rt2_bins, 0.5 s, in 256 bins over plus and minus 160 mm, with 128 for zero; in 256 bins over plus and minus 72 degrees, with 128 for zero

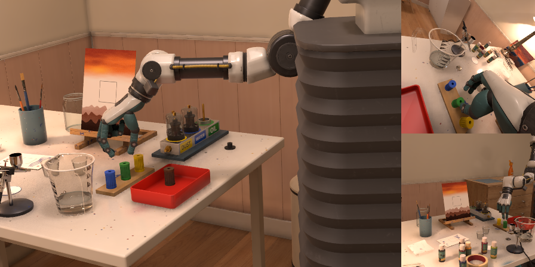R 563 -190 816, 0 1 -100, 99 17 1, 30, tips 15 24 124, 24 69 125, 6 70 125, -10 40 66, -21 40 59. Base. Camera 205 1306 1338, 10 -95 -31, -99 -9 -6

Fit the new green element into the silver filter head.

0 124 124 114 127 129 128 175 128 128 128 128 128 128 128 128 128 128 128 128 128 128 128 128 128 128
